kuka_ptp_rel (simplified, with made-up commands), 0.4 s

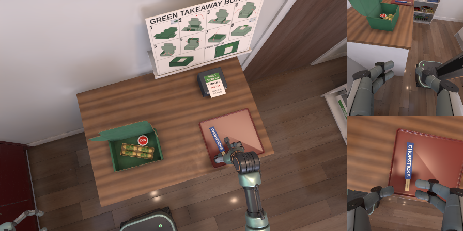R joints 16 59 81 61 -88 70, 506 -578 109, 23 2 -97, 20 -98 2, 39, tips 0 -29 130, 12 27 130, -12 26 131. L joints 16 37 101 86 -101 26, 472 240 153, 2 -73 -69, -100 -5 3, 46, tips 0 32 146, 12 -31 147, -12 -31 147. Torso joints 753. Base. Camera 523 -343 1147, 20 -6 -98, -31 -95 0

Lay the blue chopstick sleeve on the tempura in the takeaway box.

R: PTP_REL {A1 6.78, A2 -6.98, A3 -8.90, A4 -7.54, A5 0.28, A6 -1.16}
R: GRIP(36.4)
L: GRIP(45.4)
